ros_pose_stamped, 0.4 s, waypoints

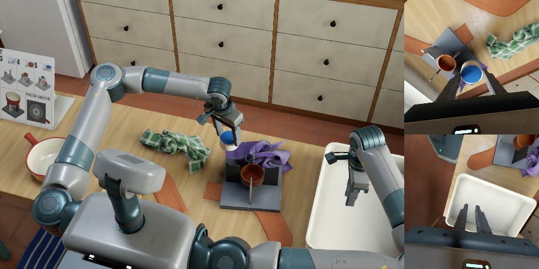R 434 -502 257, 0 0 -100, 98 20 0, 22. L 612 -76 198, 16 -6 -98, 38 93 0, 67. Base. Camera -482 -419 1522, 61 25 -75, 32 -95 -5
right_pose: {position: {x: 0.4338, y: -0.5016, z: 0.2574}, orientation: {x: -0.634, y: -0.773, z: 0.000, w: 0.000}}
right_gripper: {position: 0.0218}
left_pose: {position: {x: 0.6116, y: -0.0764, z: 0.1977}, orientation: {x: 0.190, y: 0.978, z: -0.016, w: 0.086}}
left_gripper: {position: 0.0671}
base: {forward: 0.0000, left: 0.0000, turn_left: 0.000}

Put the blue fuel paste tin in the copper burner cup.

right_pose: {position: {x: 0.4340, y: -0.5016, z: 0.2574}, orientation: {x: -0.634, y: -0.773, z: 0.000, w: 0.000}}
left_pose: {position: {x: 0.5673, y: -0.1683, z: 0.1916}, orientation: {x: 0.279, y: 0.957, z: -0.024, w: 0.083}}
left_gripper: {position: 0.0571}
base: {forward: 0.0001, left: -0.0001, turn_left: 0.000}
